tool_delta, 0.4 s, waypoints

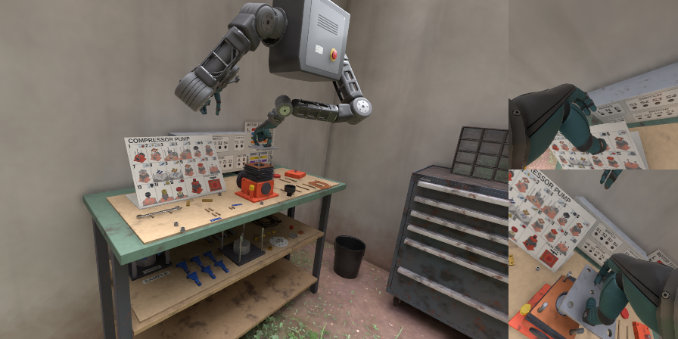R 47 178 1175, 3 100 4, -71 0 70, 18, tips 17 24 107, 17 69 108, 6 45 62, -10 44 55. L -212 32 1246, 0 100 0, 91 0 -42, 58, tips 15 -10 125, 23 -83 125, 6 -83 126, -10 -40 66. Base. Camera 425, 2 24 97, 100 -6 0

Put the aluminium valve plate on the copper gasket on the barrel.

R530493510500500499485t503529484i508468477m500500500r500499500 L500500500500500500501t500501500i500499500m500500500r500500500 B500500500
